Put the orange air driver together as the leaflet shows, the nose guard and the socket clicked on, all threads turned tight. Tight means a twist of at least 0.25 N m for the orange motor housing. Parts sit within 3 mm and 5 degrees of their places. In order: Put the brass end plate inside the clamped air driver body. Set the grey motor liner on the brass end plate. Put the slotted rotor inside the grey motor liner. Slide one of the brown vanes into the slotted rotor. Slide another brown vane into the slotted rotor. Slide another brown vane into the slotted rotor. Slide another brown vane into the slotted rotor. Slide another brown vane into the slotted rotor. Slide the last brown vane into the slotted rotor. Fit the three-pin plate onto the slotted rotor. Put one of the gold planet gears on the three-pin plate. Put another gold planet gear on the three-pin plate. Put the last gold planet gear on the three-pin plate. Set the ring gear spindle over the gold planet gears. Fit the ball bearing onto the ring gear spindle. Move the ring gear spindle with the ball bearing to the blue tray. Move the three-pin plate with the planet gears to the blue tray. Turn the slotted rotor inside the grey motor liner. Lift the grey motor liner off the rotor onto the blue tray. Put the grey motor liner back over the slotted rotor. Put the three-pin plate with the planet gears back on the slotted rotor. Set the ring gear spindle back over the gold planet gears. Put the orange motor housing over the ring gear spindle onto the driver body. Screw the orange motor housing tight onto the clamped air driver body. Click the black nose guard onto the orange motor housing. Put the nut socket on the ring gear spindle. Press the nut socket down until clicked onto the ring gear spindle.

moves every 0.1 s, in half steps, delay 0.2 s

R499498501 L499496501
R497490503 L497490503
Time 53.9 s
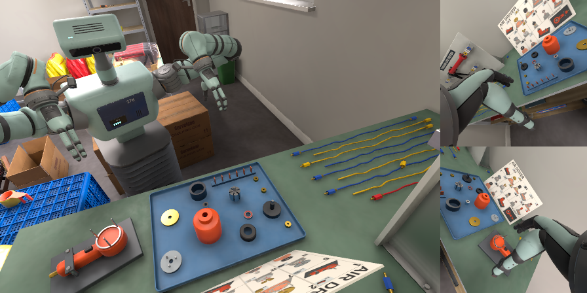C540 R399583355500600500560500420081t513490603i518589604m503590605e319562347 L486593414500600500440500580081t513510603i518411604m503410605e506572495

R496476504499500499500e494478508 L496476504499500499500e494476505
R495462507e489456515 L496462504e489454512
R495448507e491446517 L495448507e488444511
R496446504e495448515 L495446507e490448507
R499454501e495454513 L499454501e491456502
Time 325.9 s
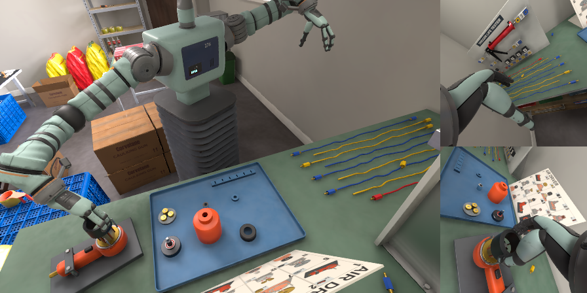C540 R407620323500600500592500460051t513508604i520572605m505572605e367586399 L578565448500600500433500575081t513510603i518411604m503410605e585538536

R500480503
R501480504
R501486504
hold
Rt499519498i500490500
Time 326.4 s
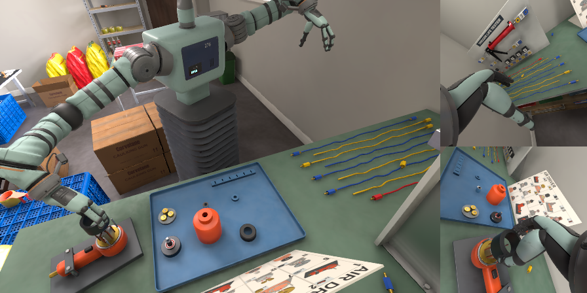C540 R407616323500600500592500460051t513508604i520572605m505572605e367584399 L578565448500600500433500575081t513510603i518411604m503410605e585538536

hold
hold
hold
hold
Rt502519497i499491499
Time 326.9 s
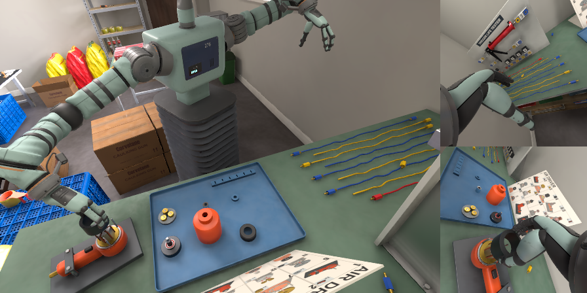C540 R407616322500600500592500460051t512508605i521571606m505572605e367584398 L578565448500600500433500575081t513510603i518411604m503410605e585538536

hold
hold
R512478513
R527464527
R547466546e488498514
R566476561501500499500e486504518
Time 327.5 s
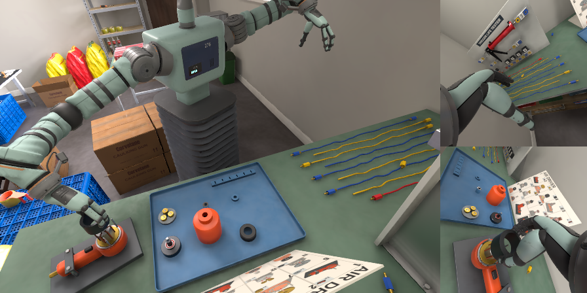C540 R408615323500600500592500460051t512508604i521571605m505572605e366583399 L578565448500600500433500575081t513510603i518411604m503410605e585538536

R576486569
R579492572t502519498
R580494573
R578496575503500497500
R578502575e504502496
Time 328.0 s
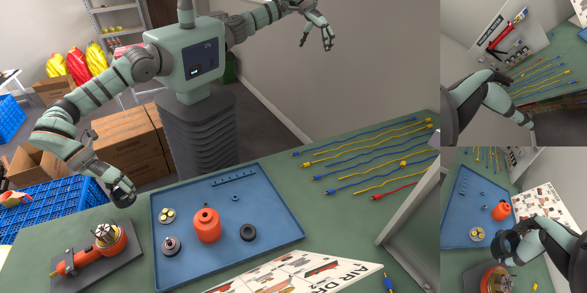C540 R426610339499600500592501460051t512508604i521571605m505572605e362583403 L578565449500600500433500575081t513510603i518411604m503410605e585538536

R577514570
R569536561
R555560552
R537580534503500497500e517556506
R520592519e519570518
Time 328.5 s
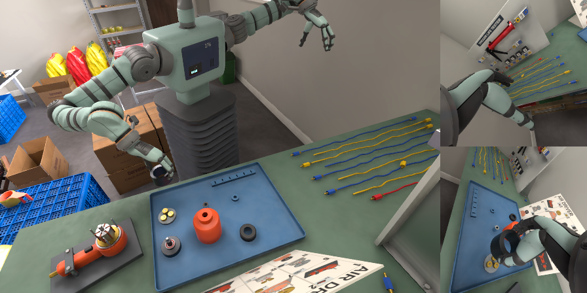C540 R446615357500600501592501460051t513508604i521571605m505572605e363583402 L578565449500600500433500575081t513510603i518411604m503410605e585538536

R508592509e519566524
R501580504e516556523
R498562504e512542519
R500540503e511528512
R500516503
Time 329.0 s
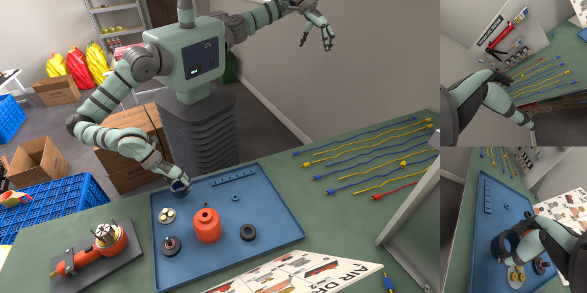C540 R452640362501600503592500460051t513508605i521571605m505572605e368599407 L578565449500600500433500575081t513510603i518411604m503410605e585538536

R500500503
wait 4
R499496501
hold
hold
hold
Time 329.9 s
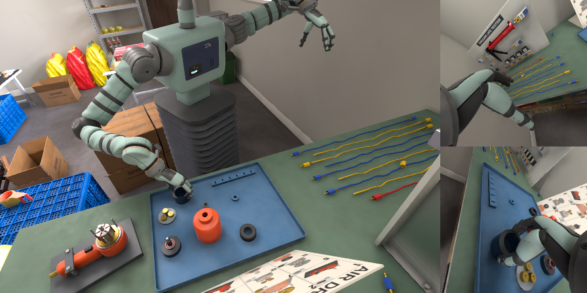C540 R452646362501600503592500460051t513508605i521571605m505572605e369603409 L578565449500600500433500575081t513510603i518411604m503410605e585538536

R500496500
R500498500
R500500503
R500500503
R499500501
hold
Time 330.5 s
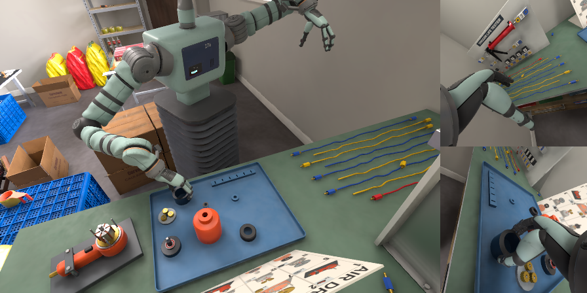C540 R452647362501600503592500460051t513508605i521571605m505572605e369604409 L578565449500600500433500575081t513510603i518411604m503410605e585538536

R500498503
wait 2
Rt501515499i499493500m500493499
Rt500505500i500498500m500498500
Rt500499500i500501500m500501500
Rt500499500i500501500m500501500
Rt500498500i500502500m500502500
Rt500498500i500502500m500502500
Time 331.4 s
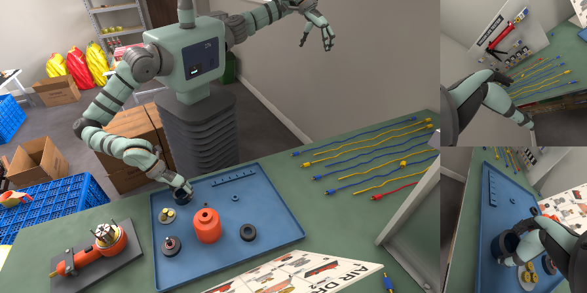C540 R452647362501600503592500460055t513506605i521572605m505573605e369604409 L578565449500600500433500575081t513510603i518411604m503410605e585538536

Rt500494500i500506500m500506500
Rt500494500i500506500m500506500
Rm500504500
Ri499502500
R499492501
R500474503496500501500
R498458504494500503500
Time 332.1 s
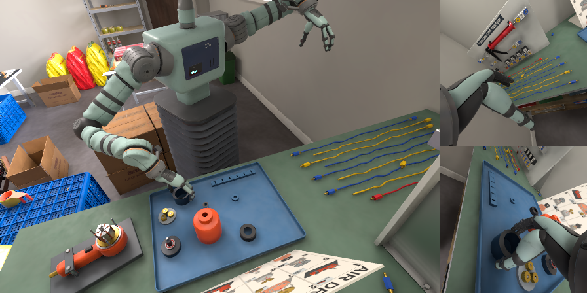C540 R452647362501600503592500460068t513499605i521579606m505579605e369604409 L578565449500600500433500575081t513510603i518411604m503410605e585538536

R498468504
hold
R500496500
hold
hold
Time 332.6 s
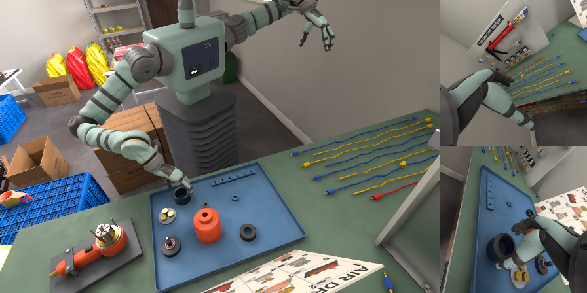C540 R452641362500600500592500460068t513499605i520580606m505579605e368600408 L578565449500600500433500575081t513510603i518411604m503410605e585538536

hold
R500474503500498500500t500505500i500496500m500495500
R500448503
R497426500i500496500m500495500e490458480
R492412497500498500500t500501500i501500500m500499500e487448480
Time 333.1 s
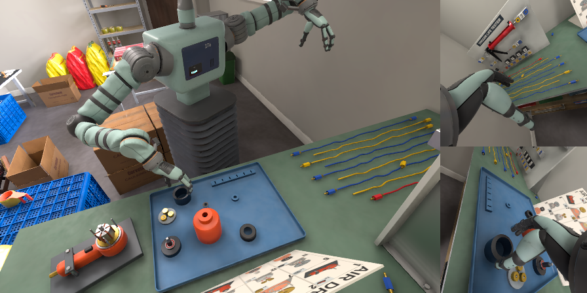C540 R452638362500600500592500461064t513501605i520578606m505577605e367599407 L578565449500600500433500575081t513510603i518411604m503410605e585538536

R478410485500496500500t500505500i500498500m500497500e485442484
R463416471t500502500m500499500e488450489
R446436455500496500500t500505500m500497500e486464499
R432460443500496500500t500512499i500494500m500494499e490480504
R427478437500496500500t499500500i500499500m500501500e496494504
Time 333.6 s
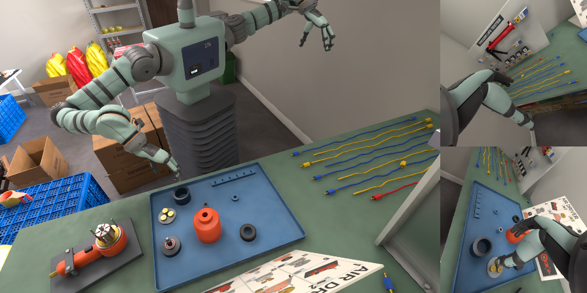C540 R446616357500600500593500463056t513506605i520574606m505573605e364585403 L578565449500600500433500575081t513510603i518411604m503410605e585538536

R422490435499496501500m500502500
R422498435499496501500
R422500435499496501500
R422500435499496501500
R425504435499496501500
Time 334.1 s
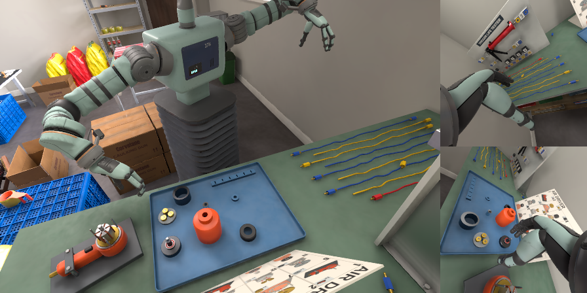C540 R426612339501600500594500467054t512507605i520573606m505573605e362583403 L578565449500600500433500575081t513510603i518411604m503410605e585538536

R431514441500496503500
R440524449
R463536471499498501500
R486540491
R497524500
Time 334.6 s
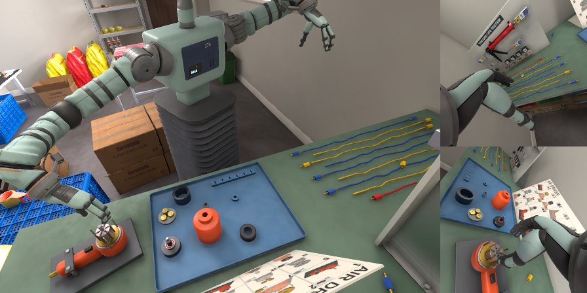C540 R408616323501600501596499470054t512506605i520573606m505573605e367582397 L578565448500600500433500575081t513510603i518411604m503410605e585538536

R500506503
R501498504
hold
hold
hold
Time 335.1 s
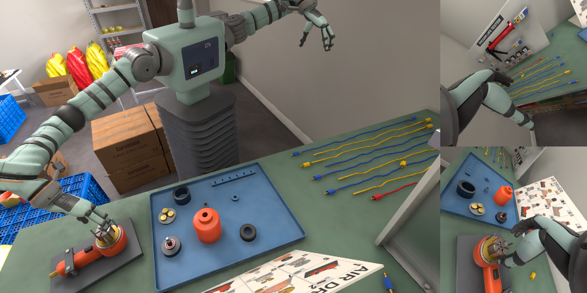C540 R407621322500600500596500471054t512506605i520573606m505573605e369585397 L578565449500600500433500575081t513510603i518411604m503410605e585538536

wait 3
R504510504
R508526506500502500500
R505532506
R503536506
R501534504
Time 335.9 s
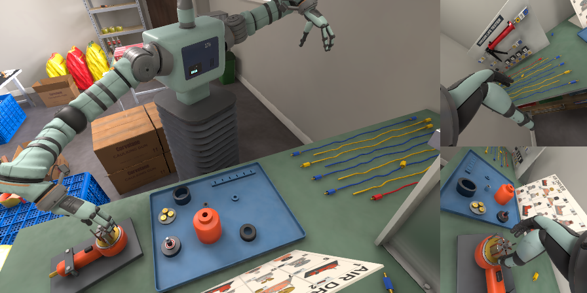C540 R408625323500600500595500470054t512506605i520573606m505573605e369587397 L578565449500600500433500575081t513510603i518411604m503410605e585538536

R500528503
R500514503
R500502503
hold
hold
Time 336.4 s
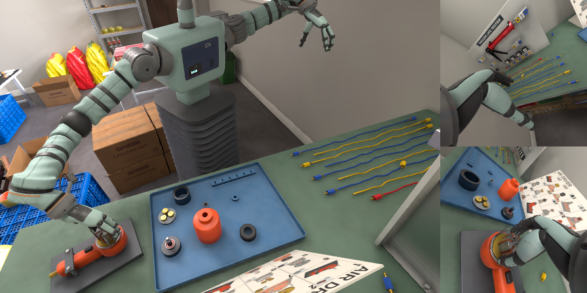C540 R408633323500600500595500470054t512506605i520573606m505573605e371592398 L578565448500600500433500575081t513510603i518411604m503410605e585538536

Rt500505500i500495500m500494500
Rt500510500i500490500m500490500
Rt501504500i500499500m500498500
Ri500499500m500499500
Rt500503500i500496500m500496500
Rt500502500i500496500m500497500
Rt500505499i500496499m500497499
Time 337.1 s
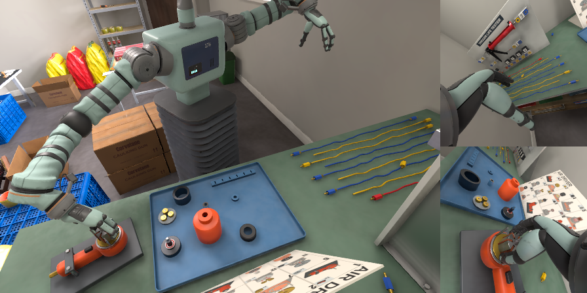C540 R408633323500600500595500470044t513512605i520569606m505568605e371592398 L578565449500600500433500575081t513510603i518411604m503410605e585538536

Rt500503500i500498500m500498500
Rt500503500i500497500m500498500
Rt500501500i500499500
Rt500503500i500499500
hold
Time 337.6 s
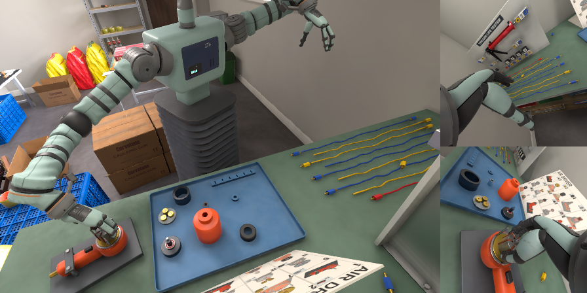C540 R408633323500600500595500470035t513516604i520563605m505563605e371592398 L578565449500600500433500575081t513510603i518411604m503410605e585538536

Rt500504500i500498500m500498500
hold
hold
R501496501499506501500
R501496501499510501500t500502500
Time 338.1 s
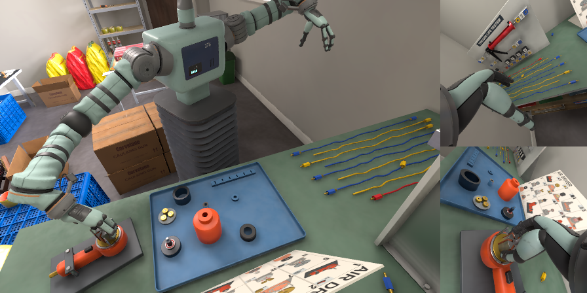C540 R408633323500600500595500470033t513517605i520561605m505563605e371592398 L578565449500600500433500575081t513510603i518411604m503410605e585538536

hold
hold
Rt500501500i500499500m500499500
Ri500500499
Rt500499500i500501500m500501500
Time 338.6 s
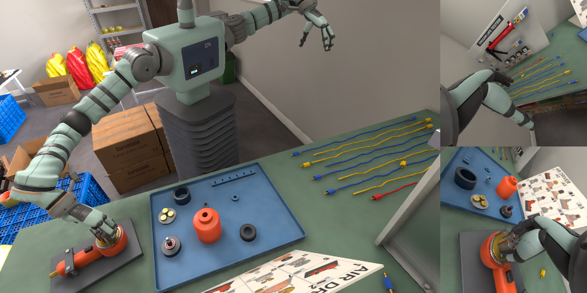C540 R408633323500600500594500466033t513516605i520561605m505563605e370592399 L578565449500600500433500575081t513510603i518411604m503410605e585538536

Rt500499500i500502500m500502500
Rt500498500i500503501m500503500
Rt500497500i500503500m500503500
Rt500494500i500506500m500505500
Rt500491500i500509500m500508500
Rm500506500
hold
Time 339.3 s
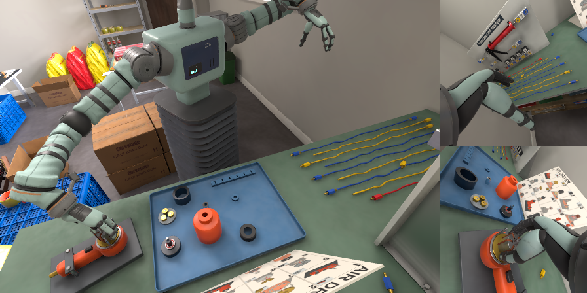C540 R408633323500600500594500466040t513513605i520565605m505567605e370592399 L578565449500600500433500575081t513510603i518411604m503410605e585538536

R500492503
R500476503
R500460503500502500500
R500456503500508500500e493486501
R500462503500514500500
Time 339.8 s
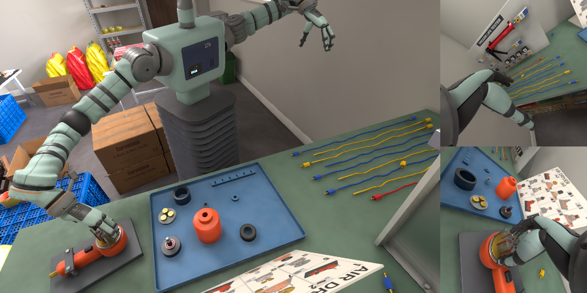C540 R408631323500600500594500466054t513506605i520573606m505572605e369591399 L578565448500600500433500575081t513510603i518411604m503410605e585538536

R500476503499524499500
R500488503500532500500
R500492503500534500500
R500492503499536499500
R499492501499536499500
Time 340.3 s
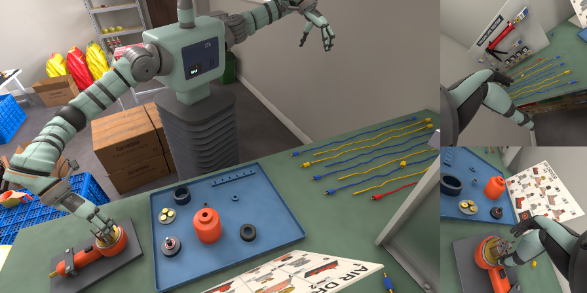C540 R408623323500600500586500449054t513506605i520573606m505572605e366588401 L578565449500600500433500575081t513510603i518411604m503410605e585538536

R499494501501534499500
R499494501500534500500
R499496501500534500500
R499496501500534500500
R499496501500536500500
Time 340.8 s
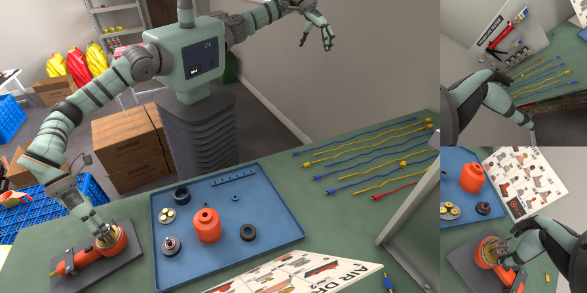C540 R407623323500600500564500424054t513506605i520573606m505572605e362585406 L578565449500600500433500575081t513510603i518411604m503410605e585538536

R499496501500536500500
R497498503500536500500
R499498501500534500500
R500498503500534500500
R499500501500536500500
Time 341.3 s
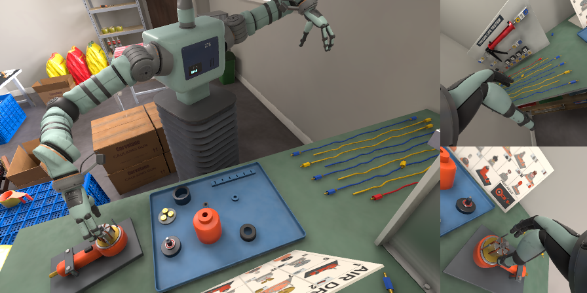C540 R407623322500600500535500406054t513506605i520573606m505572605e360582407 L578565449500600500433500575081t513510603i518411604m503410605e585538536

R499500501499536499500
R500500503500536500500
R500502503500534500500
R500516503500524500500
R500532503500514500500
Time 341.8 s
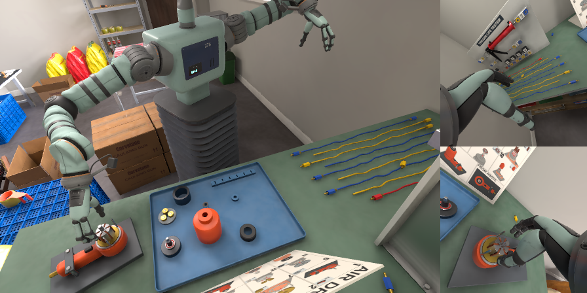C540 R407624322500600500502500400054t513506605i520573606m505572605e361580405 L578565449500600500433500575081t513510603i518411604m503410605e585538536

R500536503
R500532503500502500500
R500518503
hold
hold
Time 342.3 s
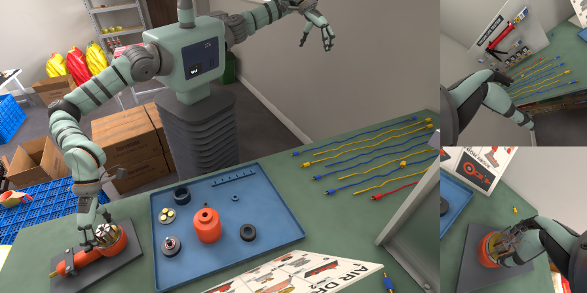C540 R407632322500600500489500401054t513506605i520573606m505572605e362584404 L578565449500600500433500575081t513510603i518411604m503410605e585538536

R500496503
Ri500499500m500497500
Rt500506500i500493500m500495500
Rt500510500i500490500m500495500
Ri500494500m500495500
Rt500502500i500495500m500495500
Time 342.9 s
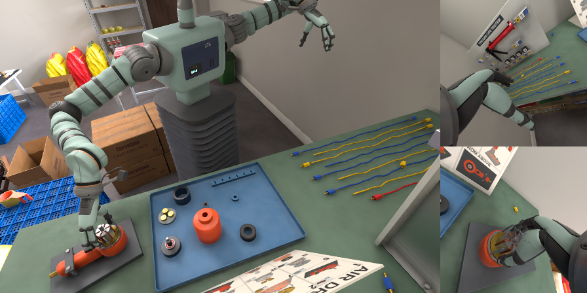C540 R407633322500600500489500401049t513508605i520569606m505569605e363584404 L578565449500600500433500575081t513510603i518411604m503410605e585538536

Rt500503500m500495500
Rt500503499i500496499m500498499
Rt500502500i500499500m500498500
hold
hold
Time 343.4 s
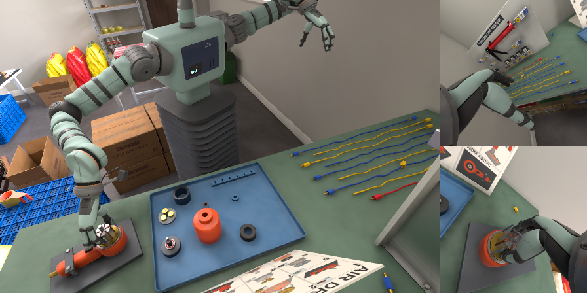C540 R407633322500600500489500401035t513516605i520562605m505563605e363584404 L578565449500600500433500575081t513510603i518411604m503410605e585538536

Rt500495500i500506500m500506500
Rt500491499i500512499m500510500
hold
Ri500505500
hold
R500494503t500499500
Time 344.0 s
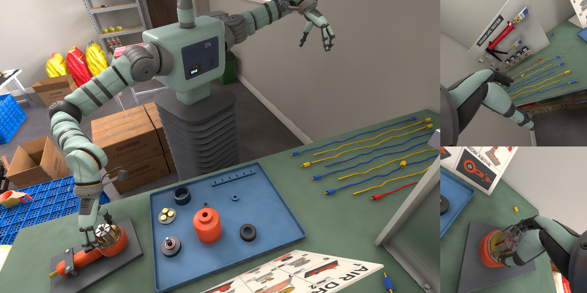C540 R407633322500600500489500401052t513508604i520573605m505571605e363584404 L578565449500600500433500575081t513510603i518411604m503410605e585538536

R500484503
R500468503
R499458501500504500500
R499458501500510500500
R500466503500518500500
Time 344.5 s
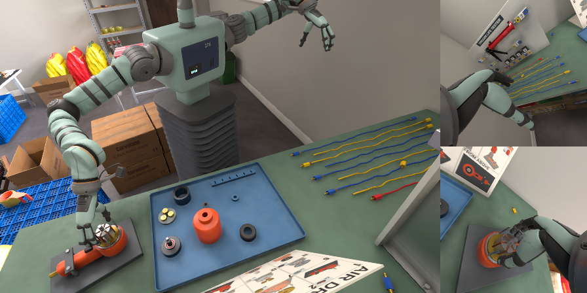C540 R407629322500600500488500401054t512506604i520573606m505572605e362582404 L578565449500600500433500575081t513510603i518411604m503410605e585538536

R501478501500528500500
R503488500500532500500e514494479
R503492500500534500500
R504496502500534500500
R504496502500534500500
